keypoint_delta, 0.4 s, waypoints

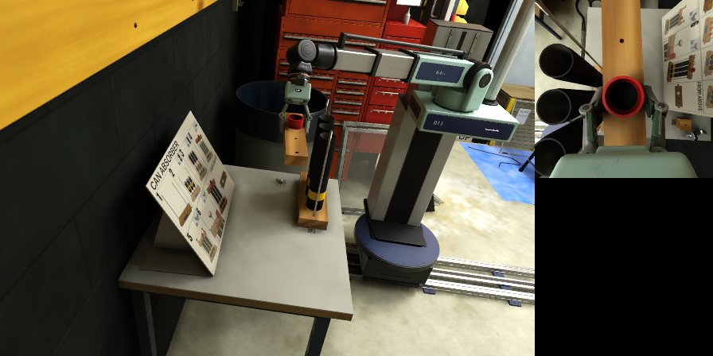R 123 460 984, -2 82 -57, -100 0 2, 58. Camera 731, 5 54 84, 100 -9 0

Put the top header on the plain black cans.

R558400523484499495504500502
